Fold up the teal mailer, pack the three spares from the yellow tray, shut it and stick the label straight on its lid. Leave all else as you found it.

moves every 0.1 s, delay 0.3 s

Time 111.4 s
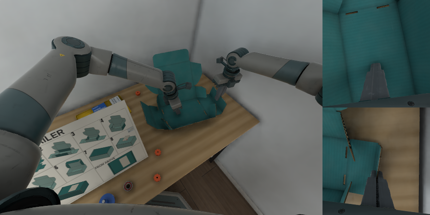C553 R580658383499600500595501530002e623568313 L524668366527596508526500403000e432565346 E505553

R472467491501500496500e491480510
R465471489501500495500
R461477488502500494500
R457484487502500492500
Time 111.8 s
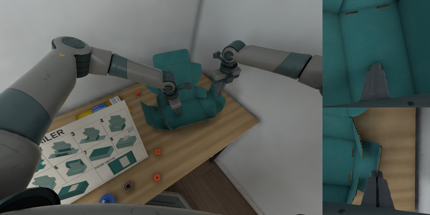C553 R575647382507600502595493530002e622562315 L524668366527596508526500403000e432565346 E505553

R457491486502500492500
R460498488502500492500
R466502489502500492500
R477503493
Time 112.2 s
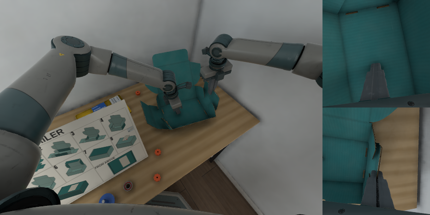C553 R562640378516599505594483529002e615557320 L524668366527596508526500403000e432565347 E505553

R489501497500500499500
R509498503498500506500e513499493
R527497509496500512500e528499485
R542500514494500517500
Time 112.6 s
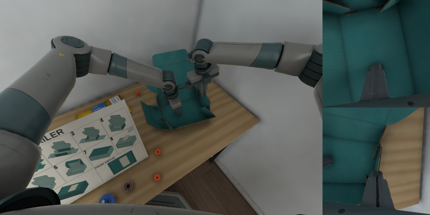C553 R554641375524597508592474529002e607557324 L525668366527596508526500403000e432565346 E505553

R547504515494500519500
R540500512495501515500
R529490508497501509538
R518469505
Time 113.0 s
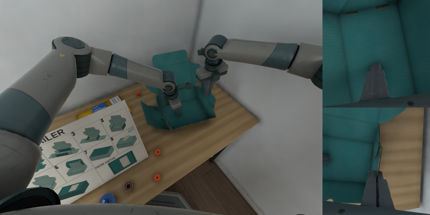C553 R565641379508600503595492530002e619558318 L525668366527596508526501403000e432565347 E505553

R511454503500497500540
R501463502499483502524
R494479502497468505521e496492503
R490495501495456507500e491500506
